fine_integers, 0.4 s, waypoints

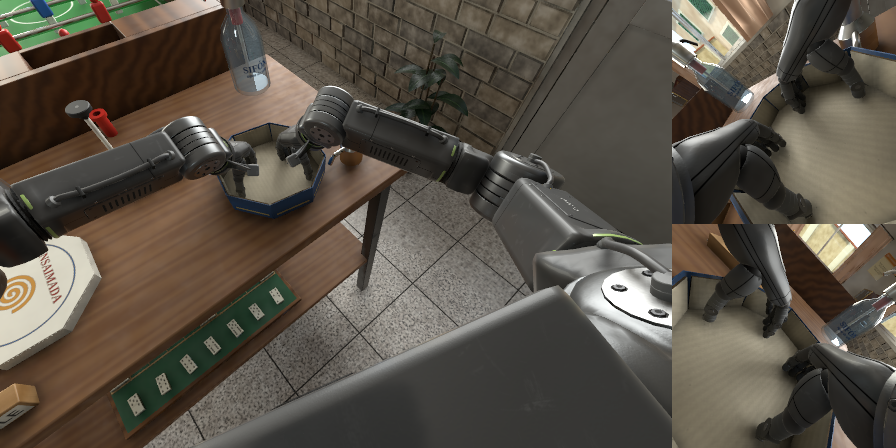R 583 -123 16, 1 0 -100, 92 38 1, 70, tips 13 -2 104, 17 81 105, 3 81 105, -11 81 103, -23 81 89. L 588 -18 16, 1 0 -100, -89 46 -1, 71, tips 13 2 105, 18 -80 106, 4 -82 105, -10 -81 102, -24 -82 89. Base. Camera 116 -27 515, 50 -20 -84, -37 -93 0
58299,-12254,1646,17427,26010,68,6966,1261,-167,10432,1718,8051,10522,336,8069,10520,-1074,8090,10261,-2340,8132,8924,58789,-1778,1611,-16287,26789,-97,7060,1256,213,10452,1760,-8012,10568,366,-8201,10478,-1044,-8148,10212,-2371,-8153,8913,0,0,0

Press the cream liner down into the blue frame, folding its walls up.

58299,-12254,3646,17464,26132,-124,6987,1259,-233,10447,1808,8046,10527,407,7988,10638,-1071,8107,10259,-2333,8131,8908,58789,-1778,3611,-16339,26847,31,6923,1203,196,10461,1762,-8022,10530,258,-7803,10609,-1048,-8192,10218,-2370,-8139,8920,4,-3,-2
